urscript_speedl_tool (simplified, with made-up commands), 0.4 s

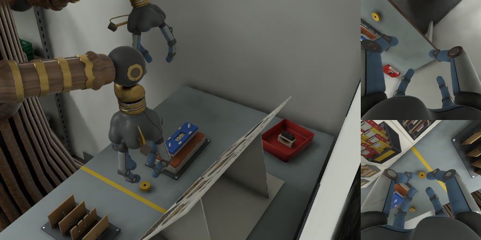R -79 604 607, 9 100 -2, -88 9 47, 47, tips 0 -34 179, 34 0 179, 0 33 179, -33 0 179. L -62 511 1037, 29 95 -10, -80 30 52, 65, tips 0 42 179, 87 0 179, 0 -42 179, -87 0 179. Base. Camera 1485, 1 60 80, 100 -2 0

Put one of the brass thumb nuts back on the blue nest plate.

right: speedl(in_tool([0.000, 0.005, 0.089, -0.19, 0.03, -0.43]), a=5)
right: rq_move(194)
right: set_thumb([0.000, 0.000, 0.000])
right: set_index([0.000, 0.000, 0.000])
right: set_middle([0.000, 0.000, 0.000])
right: set_ring([0.000, 0.000, 0.000])
left: speedl(in_tool([0.000, -0.001, 0.001, 0.00, 0.00, 0.00]), a=5)
left: rq_move(170)
left: set_thumb([0.000, 0.000, 0.000])
left: set_index([0.000, 0.000, 0.000])
left: set_middle([0.000, 0.000, 0.000])
left: set_ring([0.000, 0.000, 0.000])
set_base([0.000, 0.000, 0.000])
